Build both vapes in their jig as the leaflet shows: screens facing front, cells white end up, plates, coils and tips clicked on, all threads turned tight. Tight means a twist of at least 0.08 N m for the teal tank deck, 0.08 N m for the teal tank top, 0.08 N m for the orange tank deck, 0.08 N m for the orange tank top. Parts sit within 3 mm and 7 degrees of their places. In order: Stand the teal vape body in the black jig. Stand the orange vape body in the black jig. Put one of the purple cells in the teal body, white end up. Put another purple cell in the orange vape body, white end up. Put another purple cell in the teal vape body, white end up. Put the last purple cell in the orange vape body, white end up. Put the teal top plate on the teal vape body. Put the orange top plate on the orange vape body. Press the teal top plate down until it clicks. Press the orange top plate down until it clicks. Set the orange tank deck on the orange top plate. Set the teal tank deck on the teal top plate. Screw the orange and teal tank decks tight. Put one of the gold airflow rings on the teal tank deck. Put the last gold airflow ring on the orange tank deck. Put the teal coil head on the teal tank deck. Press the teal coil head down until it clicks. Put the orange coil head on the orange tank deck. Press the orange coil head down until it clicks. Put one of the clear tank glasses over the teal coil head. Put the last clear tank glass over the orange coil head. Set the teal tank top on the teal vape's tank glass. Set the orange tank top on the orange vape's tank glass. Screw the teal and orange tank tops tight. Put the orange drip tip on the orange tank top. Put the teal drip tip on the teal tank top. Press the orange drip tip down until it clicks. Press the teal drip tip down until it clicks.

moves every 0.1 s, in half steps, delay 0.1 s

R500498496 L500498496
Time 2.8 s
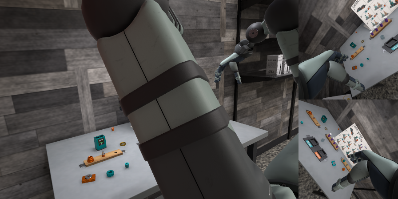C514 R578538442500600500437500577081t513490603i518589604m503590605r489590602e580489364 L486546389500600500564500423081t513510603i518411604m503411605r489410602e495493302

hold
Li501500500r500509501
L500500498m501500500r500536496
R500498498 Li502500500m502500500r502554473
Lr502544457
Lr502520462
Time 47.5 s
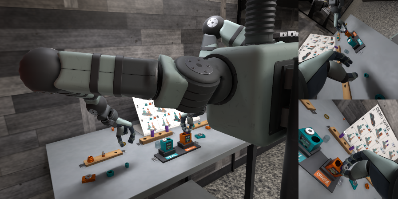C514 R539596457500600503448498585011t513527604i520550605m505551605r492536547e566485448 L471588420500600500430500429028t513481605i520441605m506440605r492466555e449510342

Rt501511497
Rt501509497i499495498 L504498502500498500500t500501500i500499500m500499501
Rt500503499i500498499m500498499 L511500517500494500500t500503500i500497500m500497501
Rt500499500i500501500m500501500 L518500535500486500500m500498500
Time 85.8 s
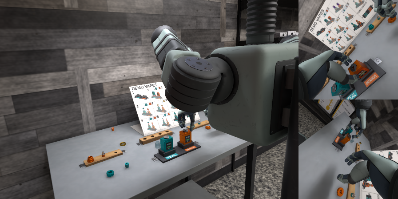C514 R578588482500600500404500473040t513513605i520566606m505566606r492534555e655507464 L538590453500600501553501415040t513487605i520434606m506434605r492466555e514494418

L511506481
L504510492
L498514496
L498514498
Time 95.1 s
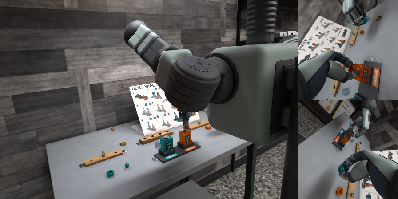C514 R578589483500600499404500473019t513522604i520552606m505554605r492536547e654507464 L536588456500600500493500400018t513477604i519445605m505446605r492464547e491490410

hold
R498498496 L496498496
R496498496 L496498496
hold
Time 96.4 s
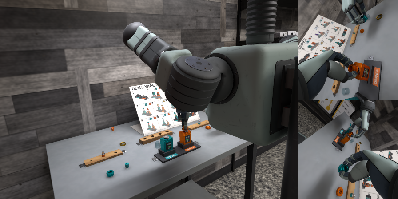C514 R577589483500600499404500473019t513522604i520552606m505554605r492536547e654507464 L535590456500600500493500400018t513477604i519445605m505446605r492464547e490492410

hold
L498500496
hold
L498500496500502502500
L498500496500522500500
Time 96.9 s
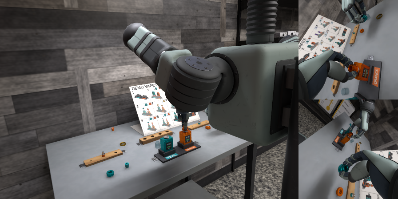C514 R577589483500600499404500473019t513522604i520552606m505554605r492536547e654507464 L535590456500600500493500400018t513477604i519446605m506446605r492464547e490492410

L498500498500546500500
L498500498500570498500
L498500498500584498500
L498500498500592498500
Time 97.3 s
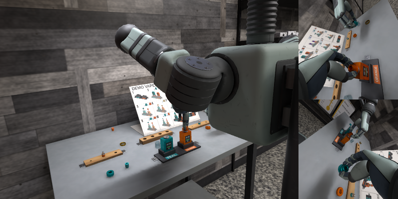C514 R577589483500600499404500473019t513522604i520552606m505554605r492536547e654507465 L535590456500600500457500410018t514477604i519445605m505446605r492464547e479494404

L500500498500594500500t499489497i500506499m499505499r500499499
L500500498500594500500e500518508
L500500498500594498500
L498500498500594498500
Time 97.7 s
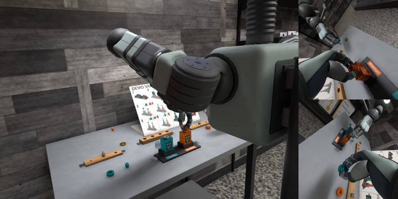C514 R577589483500600499404500473019t513522604i520552606m505554605r492536547e654507464 L535590456500600500407500464018t514477604i520446605m505447605r492464547e479497405

L500500498500592500500
L500500498500586500500
L502500496500574500500
L500500496500546500500
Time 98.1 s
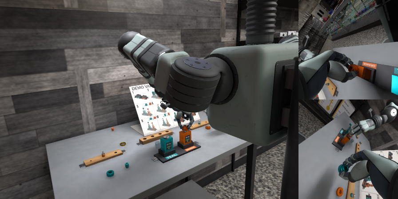C514 R577589483500600499404500473019t513522604i520552606m505554605r492536547e654507464 L535590456501600500402500519018t514477604i520446605m504446605r492464546e490498413

hold
hold
hold
Lt499492498i499504499m501503499
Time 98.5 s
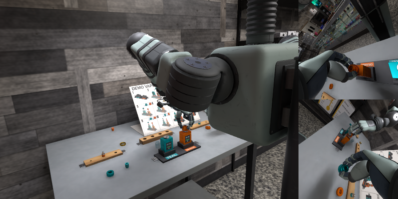C514 R577589483500600499404500473019t513522604i520552606m505554605r492536547e654507464 L535590456501600500405500532018t513477604i520446605m504446605r492464546e492498414

Lt500497500i500501500m500501500
Lt500501500i500499500m499500500
Lm500499500
Li500499500
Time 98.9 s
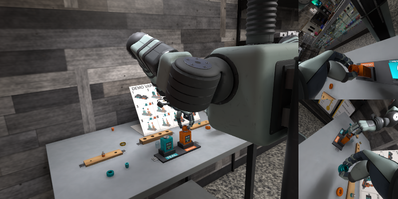C514 R577589483500600499404500473019t513522604i520552606m505554605r492536547e654507464 L535590456500600500405500532021t513479604i520444606m505445605r492464546e492498414

Lt500501500i500499500m500498500
Lt500503500i500497500m500496500
Lt500507500i500493500m500491500r500501502
Li500493500r500502505
Lt500503500r500502506
Lm501499500r500502505
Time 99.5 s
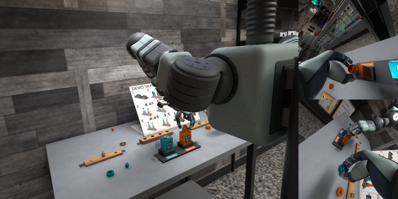C514 R577589483500600499404500473019t513522604i520552606m505554605r492536547e654507464 L535591456500600500405500532035t513485604i520438606m505437605r492465550e492499414

L500498498r500501504
Lt499500500r500500503
hold
R498496496
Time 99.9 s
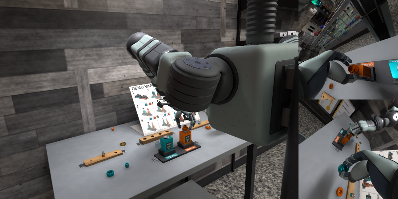C514 R577589483500600499404500473019t513522604i520552606m505554605r492536547e654507464 L535590456500600500405500532035t513485604i520437606m505437605r492466555e492499414

R489482489502498500500
R471468478502494500500 L498494496
R440468459500488500500 L498476496
R413476443500484500500 L494454494500498500500
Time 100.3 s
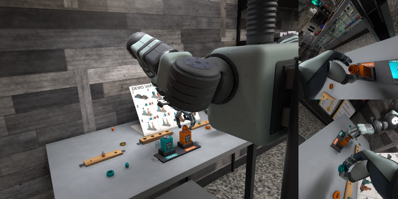C514 R571584479500600500405500469019t513522604i520552606m505554605r492536547e651504466 L535589456500600500405500532035t512485604i520436606m505437605r492466555e492497413

R397480432500480500500 L477434485500490500500
R392480428500480500500 L451426471500478500500
R392478426500480502500 L424454456500462500500
R392478426500478502500 L403492443500452500500e412482417
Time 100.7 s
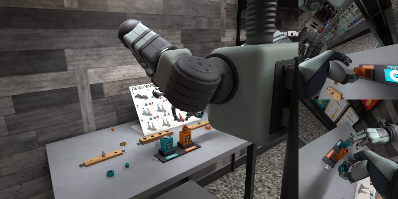C514 R550580465500600500411500455019t513522604i520552606m505554605r492536547e630497472 L526576452500600500401500517035t512485604i520436606m505437605r492466555e483487402

R394480430500478502500 L395516436500448500500
R394480430500480500500e388494506 L393522436500446500500
R394482430500480500500 L393522438500446500500
R399492433500480502500 L395524438500448500500
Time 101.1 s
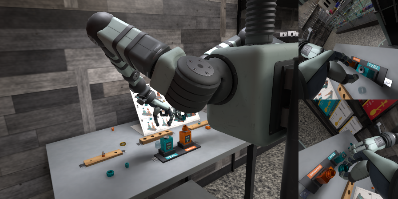C514 R527576451501600500418501442019t513522604i520552606m505554605r492536547e607494473 L503580439501600501402501478035t512485604i520436606m505437605r492466555e466487383

R415520441500482502500 L395524438500448500500
R436548457500488502500 L397522440498448500500
R465556474500492502500 L403522443498450502500e465524406
R489548489t500512497 L413520449500454502500
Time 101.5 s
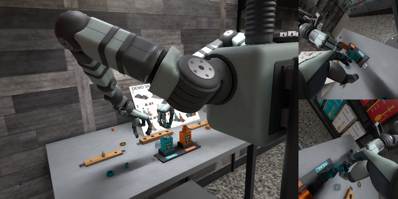C514 R512584442500600500425500434019t513522604i520552606m505554605r492536547e589500471 L481586426501600500418501443035t512485604i520436606m505437605r492466555e456490361

R502528500 L434514460500464502500
L455510472500476502500
L479504485500488500500
hold
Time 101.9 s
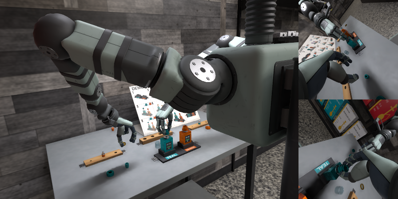C514 R512588442500600500425500434019t512522604i520552606m505554605r492536547e588502471 L470588419501600501430501428035t512485604i520436606m505437605r492466555e454493350

hold
hold
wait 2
R504498498t502512497 L504498500
R506498498 L506498500
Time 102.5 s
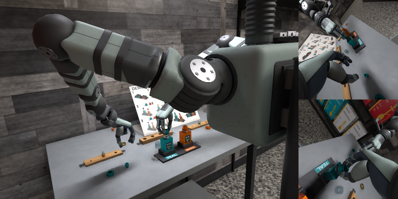C514 R512588442500600500425500434019t512522604i520552606m505554605r492536547e588502471 L470588420501600501430501429035t512485604i520436606m505437605r492466555e454493350

L506498500
hold
hold
hold
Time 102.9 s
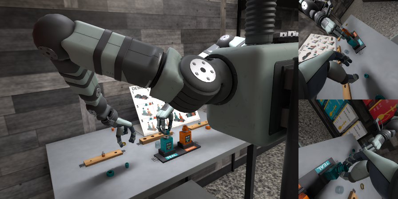C514 R513588442500600500425500434019t512522604i520552606m505554605r492536547e588502471 L471588420501600501430501429035t512485604i520436606m505437605r492466555e454493351

R502504496498500500500
R502508494
R502508496498500498500
R502504498
R502506498
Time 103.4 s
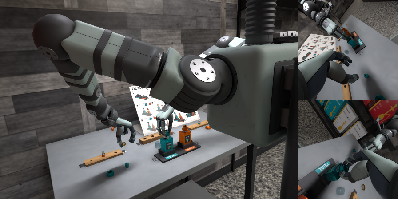C514 R513589441501600499425500434019t512522604i520552606m505554605r492536547e587503471 L471588420501600501430501429035t512485604i520436606m505437605r492466555e454493351

R502508500
R502506500
hold
hold
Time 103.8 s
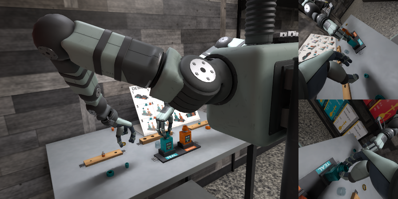C514 R512590441500600499425499434019t512521604i520552606m505553605r492536547e587504471 L471588420501600501430501429035t512485604i520436606m505437605r492466555e454493351

R504502500500524500500t503512497m500494498
R504502500500548500500
R504500500500570500500e523508511
R504500500500586500500
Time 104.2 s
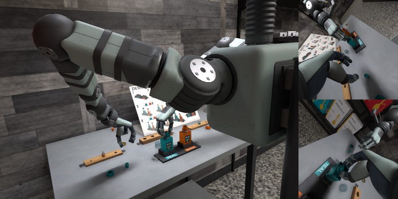C514 R512591441500600499409500459019t513521604i520552606m505553605r492536547e590505473 L471588420501600501430501429035t512485604i520436606m505437605r492466555e454493351

R504500500500594500500
R504500500500592500500
R504500500500590500500
R506500498500586500500e426494462
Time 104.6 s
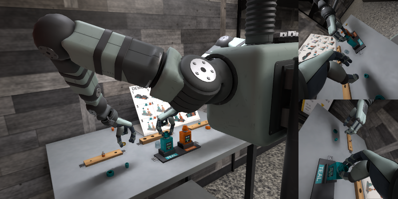C514 R512591442499600499405500531019t513521604i520552606m505554605r492536547e583502469 L470588420501600501430501429035t512485604i520436606m505437605r492466555e454493351

R504498498500586500500
R504498498498586500500
R504498498500584500500e404488417
R504498498500578498500e417474405
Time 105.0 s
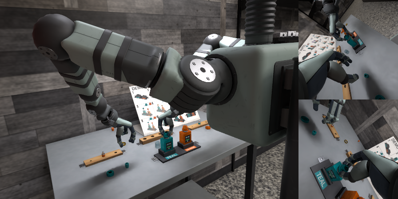C514 R512590442498600499434500575019t513521604i520552606m505554605r492536547e565500456 L471588420501600501430501429035t512485604i520436606m505437605r492466555e454493351

R504498498502558500500e442474423
R504498498502528500500
hold
hold
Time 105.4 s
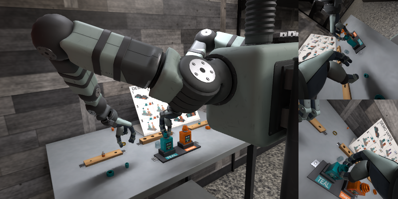C514 R513590442498600501456499590019t513521604i520552606m505554606r492536547e558497446 L471588420501600501430501429035t512485604i520436606m505437605r492466555e454493351

hold
hold
Rt501508498i499495498m500496498 Lm500499500
Rt500502500i500498500m500499500
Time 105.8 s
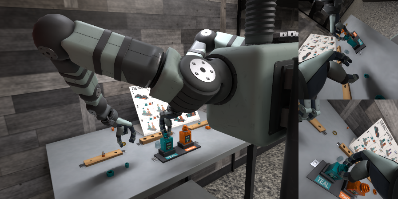C514 R512590442499600501456499590019t513521604i520552606m505554606r492536547e557497446 L470588420501600501430501429035t512485604i520436606m505437605r492466555e454493351

Rt500499500i500501500m500501500
hold
Rt500499500i500501500m500501500
Rm500502500
Rt500497500i500503500m500504500
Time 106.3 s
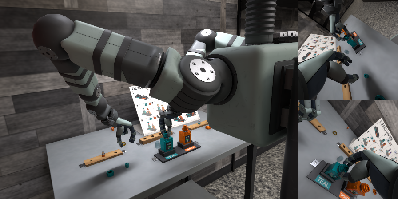C514 R512590442499600501456499590023t513519605i521554606m505556606r492536547e557497446 L471588420501600501430501429036t512485604i520436606m506436605r492466555e454493351

Rt500494500i499509499m500507500r500499503
Rt500494500i499511499m500507500r500498505
Rt500497500i500507499r500498505
Rr500499505
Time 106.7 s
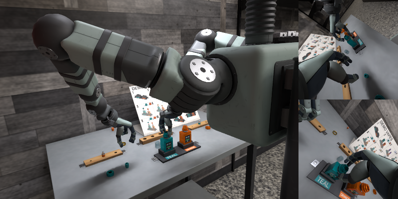C514 R513590442499600501456499590037t513514605i520564605m505563606r492534551e558497446 L471588420501600501430501429036t512485604i520436606m506436605r492466555e454493351

Rt500501500r500500504
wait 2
Ri500499500
hold
R502494498
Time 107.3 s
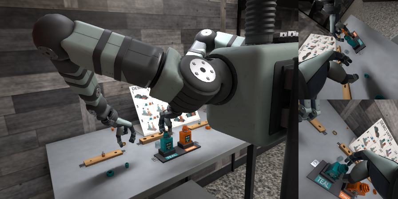C514 R513590442499600501456499590036t513515605i520564605m505563606r492534555e557497446 L471588420501600501430501429036t512485604i520436606m506436605r492466555e454493351

R502474500
R504456502500494500500e520454495 L506498500500498502500
R510456509500474500500e542444510 L516496505500488502500
R515468517500452500500 L529492512500474500500
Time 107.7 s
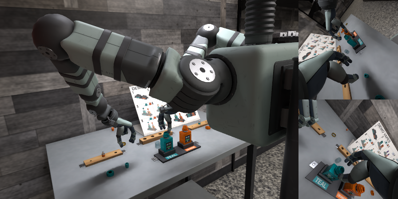C514 R513584443499600501449499586036t513515605i520563605m505563606r492534555e562489446 L471588420500600501433500426036t512485604i520436606m506436605r492466555e454493351

R519482525500440500500 L543490520500458500500
R520492529502434500500 L555490527500446502500
R519498527502434500500 L561490529498440502500
R519498527502432500500 L565488530500436500500
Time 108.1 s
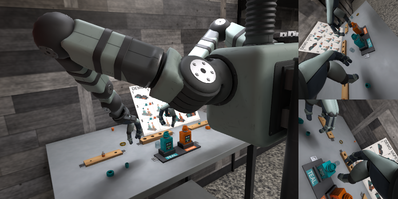C514 R516582448499600500416499554036t513515605i520563605m505563606r492534555e580487461 L482587425500600500463500407036t512485604i520436606m505436605r492466555e455492353

R517498527500432500500 L563488529500436500500
R519500525500434500500 L561488527500436500500e544458605
R517500523502438502500 L559488527500440500500e568450622
R515498521502442502500 L555488527502444500500
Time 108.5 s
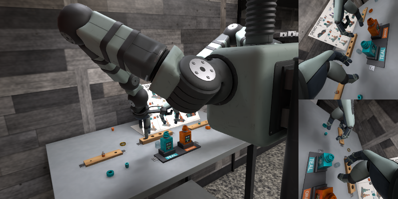C514 R519582453499600500401499510036t513515605i520563605m505563606r492534555e598492471 L494584432500600499507499400036t512485604i520436606m505436605r492466555e464483373

R515498521500444500500e537522516 L551490525500448500500
R515498521500446498500e525518511 L551490523500448500500
R515500519502444500500 L551490525500446502500
R515500519502440500500 L553490525502444502500
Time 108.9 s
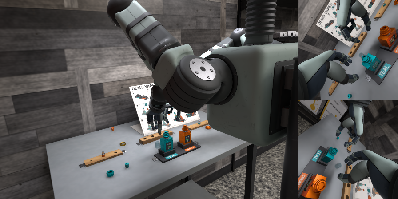C514 R522581458499600500406499465036t513515605i520563605m505563606r492534555e604496473 L506582438500600499548500412036t512485604i520436606m505436605r492466555e492473397

R515500523500436500500 L549494523502446500500
R513500523500434498500 L535508514502460500500
R513500521502432498500 L520518507502476500500
R511500521502432500500 L506516500
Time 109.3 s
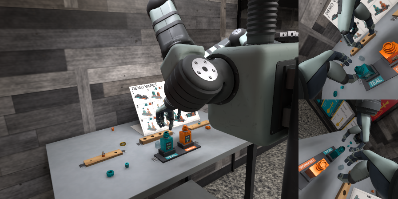C514 R525582463500600500429500429036t513515605i520563605m505563606r492534555e600496472 L513584441499600500567501426036t512485604i520436606m505436605r492466555e513474406

R513498519500434500500 L500506498
R515498511500432498500 L500500496500500500500
R518498503502432498500
R516500493502432500500
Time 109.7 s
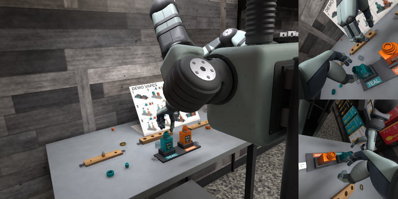C514 R529581467500600500476500403036t513515605i520563605m505563606r492534555e589495469 L513584441500600500568501427036t512485604i520436606m505436605r492466555e514475406

R517500485500432500500
R517500477500432500500
R517498473500432500500
R518498469500434500500
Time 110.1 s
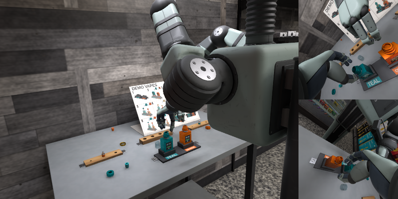C514 R532581462500600499526499403036t513515605i520563605m505563606r492534555e577492461 L513584441500600500568501427036t512485604i520436606m505436605r492466555e514475406

R518500467502434498500
R518500469502436498500
R515502473500442500500
R511514479500460500500
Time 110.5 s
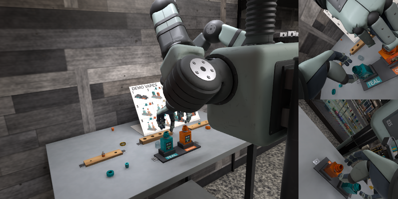C514 R535582457500600500561500421036t513515605i520563605m505563606r492534555e566487449 L513584441500600500568501427036t512485604i520436606m505436605r492466555e514475406

R507522486500478500500
R504516494500490500500
hold
hold
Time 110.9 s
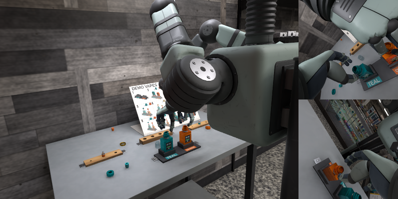C514 R536585456500600500569500428036t513515605i520563605m505563606r492534555e562488446 L513584441500600500568500427036t512485604i520436606m505436605r492466555e514475406

R502500498
hold
hold
R500500498 L498500498
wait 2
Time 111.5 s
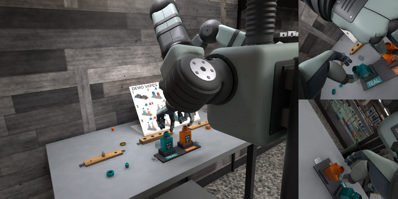C514 R536585456500600500569500428036t513515605i520563605m505563606r492534555e562488446 L512585441500600500568501427036t512485604i520436606m505436605r492466555e513475406

R500502498 L500502498
R500510498 L500512500
R500520500 L500522500e481528519
R500522500 L500526500e473534523
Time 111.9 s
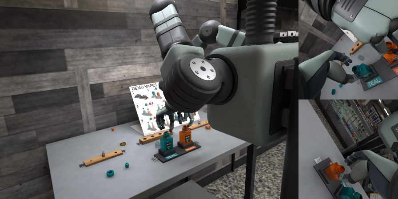C514 R536587456500600500569500428036t513515605i520563605m505563606r492534555e561490446 L512586441499600500568501427036t512485604i520436606m505436605r492466555e512478408

R500520500 L500522500e477530519
R502512498 L500512498
L502504496
hold
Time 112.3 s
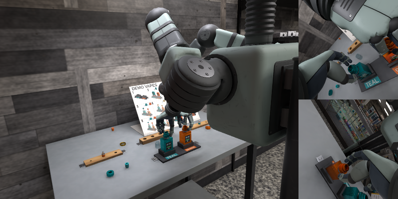C514 R536590456500600500569499428036t513515605i520563605m505563606r492534555e561492447 L512590442500600500568500427036t512485604i520436606m505436605r492466555e510482411

hold
Rt500502500i500499500m501497500 Lt500498500i500503500m500501500
Rt500505500i500495500m501494499 Lt500495500i500506500m500505500
R500498498t500505500 L500498500t500495500i500506500
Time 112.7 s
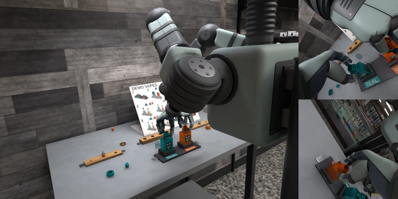C514 R536590456500600500569500428032t513517605i520562605m506561606r492534555e561492447 L512590442500600500568501427032t512483604i520439606m505438605r492466555e510482411

Rt500505500i500495500m500494500 Lt500495500i500506500m500505500
Rt500504500i500495500m500495500 Lt500496500i500506500m500505500
Rt500505500i500496500m500495500 Lt500496500i500506500m500505500
Rt500505500i500495500m500499500 Lt500496500i500503500m500505500
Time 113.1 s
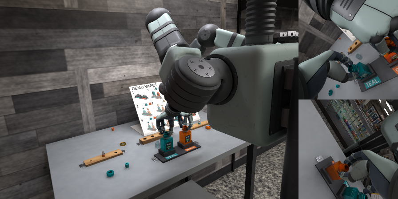C514 R536590456500600500569500428022t513521605i520556605m506556606r492534555e561492447 L512590442500600500568501427022t513479605i521445606m505443605r492466555e510482411

Rt500500499i500495500 Lt500499500i499503499m499500500
Rt500503499i499499500m499497499 Lt501495498i499504498m500501499
Rt500508498i499498499m499495498r500500499 Lt501490497i499506498m500503498r500500498
Rt501510498i499497499r500500497 Lt501488497i499507498m500505498
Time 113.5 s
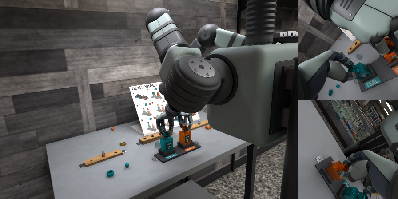C514 R536590456500600500569500428020t512522604i520555606m505555606r492534555e561492447 L512590442500600500568500427019t513478604i520447605m505445605r492466555e510482411

Rm500495498 Lr500500497
Rm500494498
Ri499496499r500500498 Lr500500498
Rr500500498 Lr500500498
Rr500500498
Rt501509498r500500498 Lr500500498
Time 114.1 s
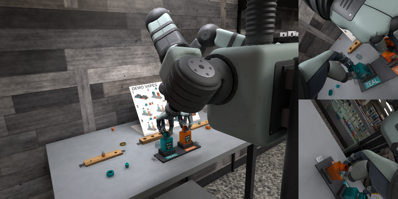C514 R536590456500600500569500428020t513523604i520555606m505555606r492534550e561492447 L512590442500600500568500427019t513477604i520447605m505445605r492466550e510482411

Rr500500498
R500498498500504500500r500500498 L500500496500504500500r500499498
R500498498500524500500t501510498m500493498r500501498 L500500496500524500500
R502500500500548500500i499495499 L500500496500548500500
R502500500500562500500 L500500498500562498500r500499498e439484471
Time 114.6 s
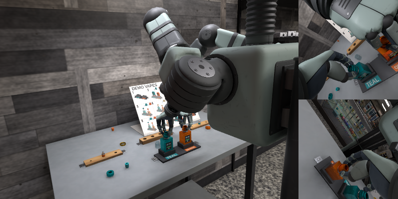C514 R536590456500600500556500417019t512523605i520555606m505556606r492535548e565492452 L512590442500600500555501416019t513477604i520447605m505445605r492465548e505481409

R502500498500568500500m500493497r500501499 L500500496498568498500e442476461
R502500498500570500500t501511497i500495498m500492497 L500500496498568500500e426486456
R502500498500572500500 L502500496500570500500
R502500500500572500500 L500498498500572498500
